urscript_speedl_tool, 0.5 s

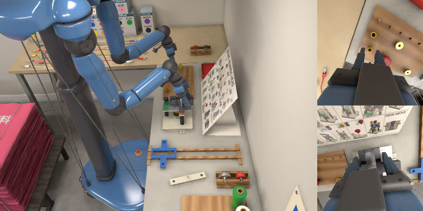R 52 1041 1112, 34 94 -2, -5 0 -100, 70. L -13 1098 1539, 17 99 4, 21 0 -98, 32. Base. Camera 1175, -6 69 72, 100 9 0

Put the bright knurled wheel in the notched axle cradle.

speedl(in_tool([0.003, 0.001, -0.036, 0.00, 0.00, 0.00]), a=5) # right
rq_move(71) # right
speedl(in_tool([0.000, 0.000, 0.000, 0.00, 0.00, 0.00]), a=5) # left
rq_move(169) # left
set_base([0.000, 0.000, 0.000])
